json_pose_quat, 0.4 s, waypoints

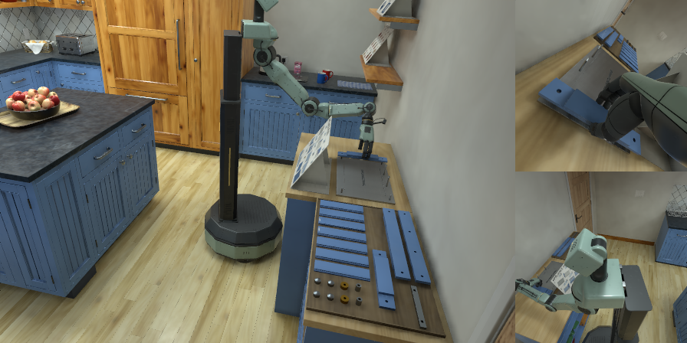R 649 -384 63, -3 -1 -100, -32 -95 2, 44, tips 20 26 149, 32 88 150, 8 89 150, -14 52 67. Base. Camera -208 -2141 912, 12 87 -48, 99 -10 6
{"arm": {"position": [0.649, -0.384, 0.063], "rotation": [0.007, 0.987, -0.162, -0.014], "gripper": 0.044, "thumb": [0.020, 0.026, 0.149], "index": [0.032, 0.088, 0.150], "middle": [0.008, 0.089, 0.150], "ring": [-0.014, 0.052, 0.067]}, "base": [0.000, 0.000, 0.000]}

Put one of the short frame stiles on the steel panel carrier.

{"arm": {"position": [0.649, -0.384, 0.060], "rotation": [0.006, 0.987, -0.159, -0.014], "gripper": 0.029, "thumb": [0.023, 0.060, 0.138], "index": [0.030, 0.070, 0.146], "middle": [0.007, 0.070, 0.144], "ring": [-0.014, 0.051, 0.067]}}
